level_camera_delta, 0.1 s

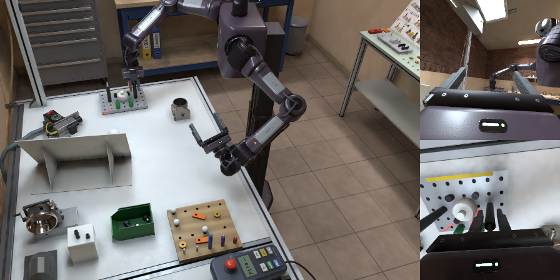R -372 1197 1806, 0 100 0, 96 0 30, 30. L 7 964 1232, -52 -57 64, 78 0 63, 110. Base. Camera 1282, 2 65 76, 100 -3 0

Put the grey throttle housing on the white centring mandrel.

R500496500500500500500 L500500500500500500500 B500500500
